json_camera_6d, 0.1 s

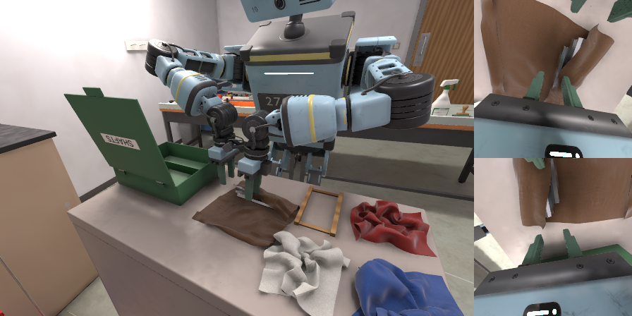R -33 65 725, 5 90 43, -53 39 -75, 40. L 47 104 647, -4 91 42, 54 -34 77, 36. Base. Camera 420, -5 -90 -44
{"right": {"position": [-0.033, 0.065, 0.725], "rotation": [0.849, 0.192, -0.492, -0.526, 0.394, -0.754], "gripper": 0.040}, "left": {"position": [0.047, 0.104, 0.647], "rotation": [-0.839, -0.260, 0.478, 0.543, -0.335, 0.770], "gripper": 0.036}, "base": [0.000, 0.000, 0.000]}

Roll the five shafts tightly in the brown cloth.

{"right": {"position": [-0.035, 0.063, 0.718], "rotation": [0.849, 0.193, -0.492, -0.526, 0.394, -0.754], "gripper": 0.043}, "left": {"position": [0.047, 0.096, 0.640], "rotation": [-0.838, -0.261, 0.479, 0.544, -0.334, 0.770], "gripper": 0.041}, "base": [0.000, 0.000, 0.000]}
